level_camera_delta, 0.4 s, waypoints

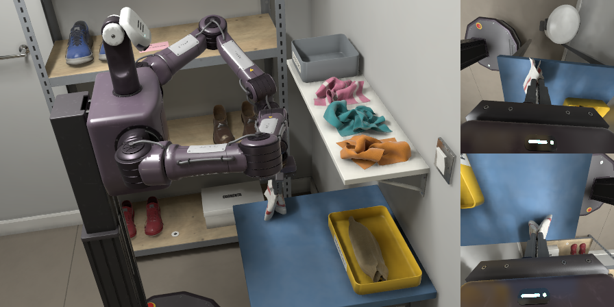R 52 1084 1341, -1 99 13, -99 0 -12, 2. L 40 1066 1442, 2 99 -14, 99 0 13, 4. Base. Camera 1207, -5 57 82, 100 9 0

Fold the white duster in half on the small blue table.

R507474494500499500498 L507483494500501500501 B500500500
